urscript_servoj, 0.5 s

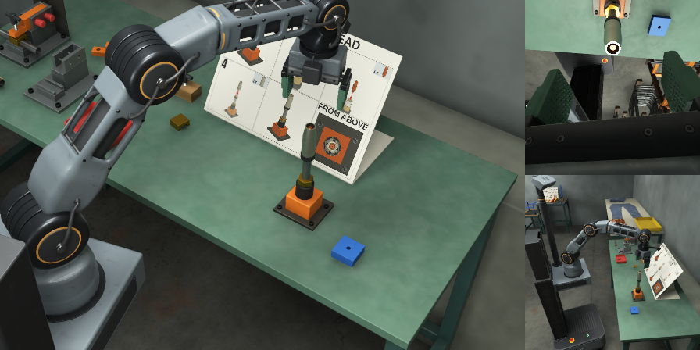R joints 37 34 65 0 81 142, 494 -326 316, 0 -1 -100, 1 -100 1, 94. Torso joints 513. Base. Camera -646 -593 1261, 67 21 -71, 33 -94 3
servoj([0.6437, 0.5897, 1.1273, -0.0046, 1.4202, 2.4848])
rq_move(0)
set_torso([0.513])
set_base([0.000, 0.000, 0.0000])

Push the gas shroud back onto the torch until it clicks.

servoj([0.6375, 0.6031, 1.0665, -0.0046, 1.4703, 2.4902])
set_base([0.000, 0.000, -0.0001])
